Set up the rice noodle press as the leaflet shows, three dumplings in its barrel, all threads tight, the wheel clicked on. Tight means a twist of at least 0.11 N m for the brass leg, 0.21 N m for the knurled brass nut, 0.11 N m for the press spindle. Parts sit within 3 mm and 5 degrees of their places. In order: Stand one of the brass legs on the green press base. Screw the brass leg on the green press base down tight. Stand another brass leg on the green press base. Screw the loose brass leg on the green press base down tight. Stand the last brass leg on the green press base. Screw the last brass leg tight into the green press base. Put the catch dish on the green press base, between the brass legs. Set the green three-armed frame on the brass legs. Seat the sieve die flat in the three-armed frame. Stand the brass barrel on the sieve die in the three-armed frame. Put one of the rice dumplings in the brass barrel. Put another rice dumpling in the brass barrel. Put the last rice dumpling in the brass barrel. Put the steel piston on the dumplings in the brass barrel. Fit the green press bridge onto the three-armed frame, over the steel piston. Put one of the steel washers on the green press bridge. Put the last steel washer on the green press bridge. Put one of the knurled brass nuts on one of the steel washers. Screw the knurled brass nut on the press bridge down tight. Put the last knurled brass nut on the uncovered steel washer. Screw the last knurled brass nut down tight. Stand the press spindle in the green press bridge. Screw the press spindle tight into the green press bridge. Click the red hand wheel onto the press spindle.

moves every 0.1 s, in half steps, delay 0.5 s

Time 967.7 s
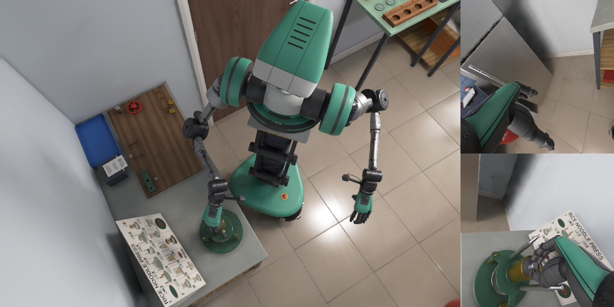C566 R465842319500600500470500405018t515530624i523563626m507563625r490543556l478542550e441816419 L621871336500600500519500598096t515512623i521399626m504394626r487393622l472396602e640805441

Rr500499505l500500503
Rr500500502
Rl500500501
Rl500500501
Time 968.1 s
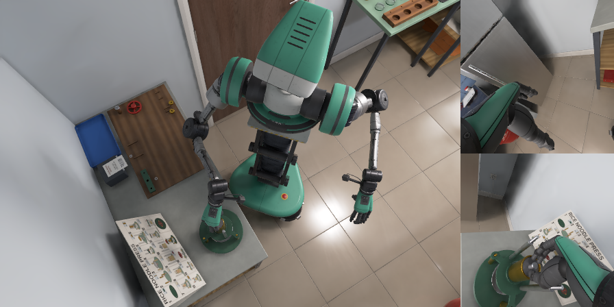C566 R465842319500600500470500405020t515529624i523564626m507564625r490541561l479539556e441816419 L621871336500600500519500598096t515512623i521399626m504394626r487393622l472396602e640805441

hold
hold
hold
hold
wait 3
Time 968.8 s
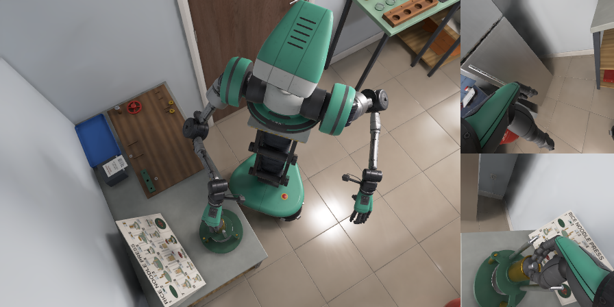C566 R465842319500600500470500405020t515529624i523564626m507565626r490540566l478539559e441816419 L621871336500600500519500598096t515512623i521399626m504394626r487393622l472396602e640805441

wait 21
R500488500t500496500i500504500m499503500
R500476500t500491500i500509500m499509500
R500460500t500490500i500511500m500510500
R500448500
R494440504500502500500t500496500
R483438510500504500500
R465446522500508500500
R449462533500510500500e468482524
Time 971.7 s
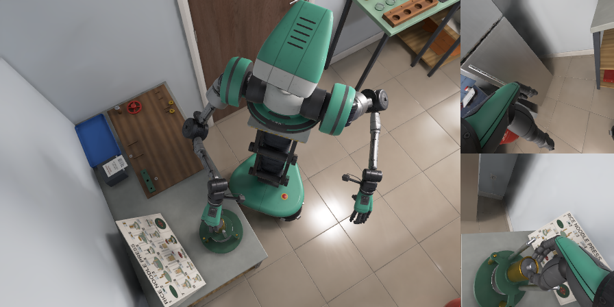C566 R465837319500600500470500405035t515522624i523572626m506572626r490540566l478539559e440815417 L621871336500600500519500598096t515512623i521399626m504394626r487393622l472396602e640805441

R432482543500514500500
R422500552500516500500
R419518555500518500500
R419532553502518501500
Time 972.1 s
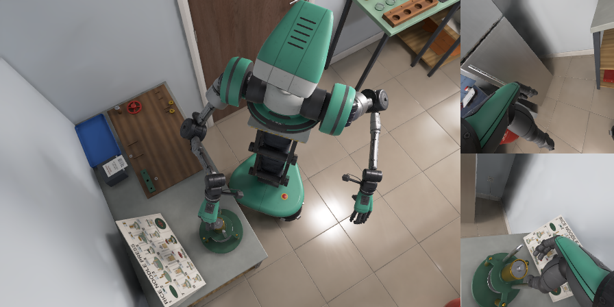C566 R461825321500600500467500406042t515518624i523576626m507575626r490540566l478539559e438812416 L621871336500600500519500598096t515512623i521399626m504394626r487393622l472396602e640805441

R422544552502516501500
R425554551500516500500
R425558551500516500500
R425558551500516500500
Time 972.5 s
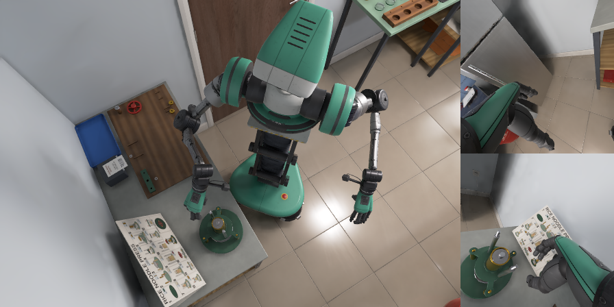C566 R445824332500600499456499410042t515518624i523576626m507575626r490540566l478539559e430810429 L621871336500600500519500598096t515512623i521399626m504394626r487393622l472396602e640805441

R425558549500516500500
R425560549502516501500
R425560549502516501500
R425558549500516500500
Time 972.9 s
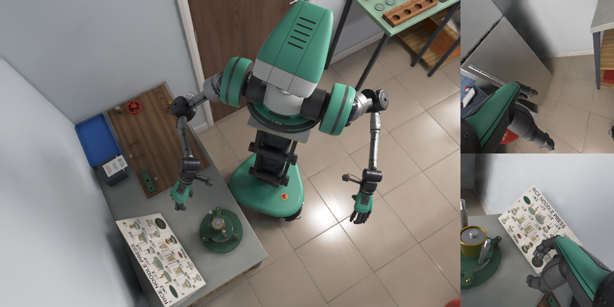C566 R429835343500600500445500416042t515518624i523576626m507575626r490540566l478539559e426808446 L621871336500600500519500598096t515512623i521399626m504394626r487393622l472396602e640805441

R425558551499516502500
R425558551499516502500
R425558549499516502500
R425558549500516500500
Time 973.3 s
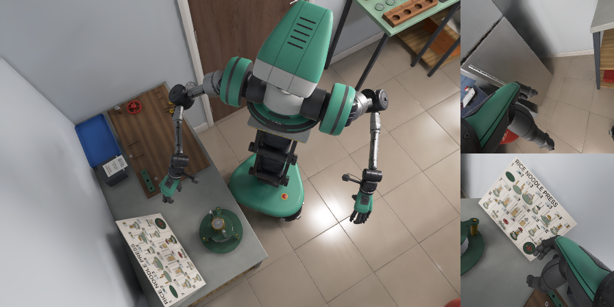C566 R412849354500600500436500423042t515518624i523576626m507575626r490540566l478539559e425805458 L621871336500600500519500598096t515512623i521399626m504394626r487393622l472396602e640805441

R425558549500516500500
R427558552501516503500
R427558552501516503500e506506502
R427558550499516502500e504508495
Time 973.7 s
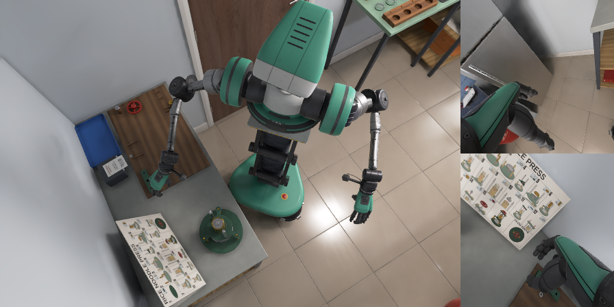C566 R396862364500600500427500432042t515518624i523576626m507575626r490540566l478539559e426803466 L621871336500600500519500598096t515512623i521399626m504394626r487393622l472396602e640805441

R434550544499516502500
R445544538500514500500
R458532528500510500500
R471522518499506502500
